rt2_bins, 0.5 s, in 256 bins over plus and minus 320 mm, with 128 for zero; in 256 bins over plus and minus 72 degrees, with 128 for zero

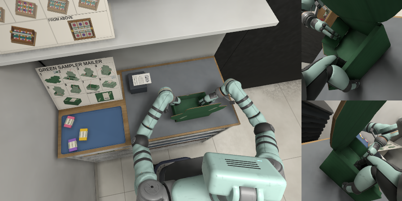R 491 -184 42, -5 11 -99, -1 99 11, 26, tips 13 20 104, 17 57 105, 4 59 105. L 528 12 24, 9 18 -98, -4 98 18, 13, tips 13 -25 104, 17 -49 104, 3 -52 105. Base. Camera 164 220 1060, 37 -7 -93, -18 -98 0

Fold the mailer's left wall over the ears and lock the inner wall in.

0 128 123 129 134 129 127 255 128 131 127 128 124 127 128 125 128 128 128 128 128 128 128 226 128 128 128 128 128 128 128 128 128 128 128 128
